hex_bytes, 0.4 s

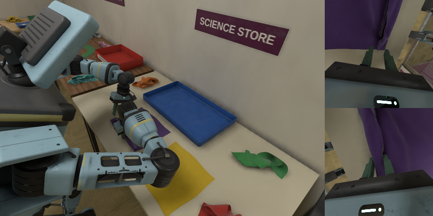R -172 696 656, -15 97 21, 80 0 60, 25. L -238 661 792, -29 92 -27, -75 -39 -54, 30. Base. Camera 714, 1 62 79, 100 -2 0

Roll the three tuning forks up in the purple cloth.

800800800800800800D398048077BC83780F7FEBA3800800800
